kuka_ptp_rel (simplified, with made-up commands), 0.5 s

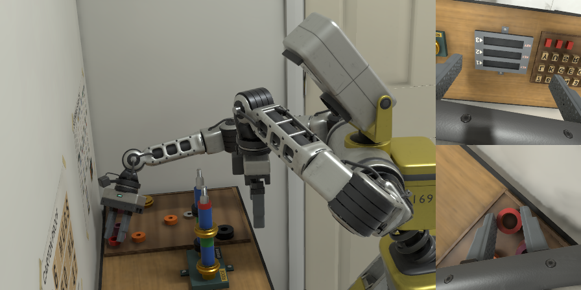R joints 82 23 -91 36 -63 61 -58, 667 -178 39, 27 49 -83, 87 -49 0, 30. L joints 146 59 -106 115 130 -107 58, 305 245 322, 0 0 -100, 0 100 0, 110. Torso joints 272. Base. Camera 363 1465 945, 1 -93 -37, -100 1 -5

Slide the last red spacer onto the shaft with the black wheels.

R: PTP_REL {A1 12.46, A2 11.32, A3 -6.04, A4 26.50, A5 -5.62, A6 -3.06, A7 26.64}
R: GRIP(20.8)
L: PTP_REL {A1 -0.19, A2 0.20, A3 -0.12, A4 0.36, A5 -0.23, A6 0.28, A7 0.03}
SET_torso({t1 2.3})
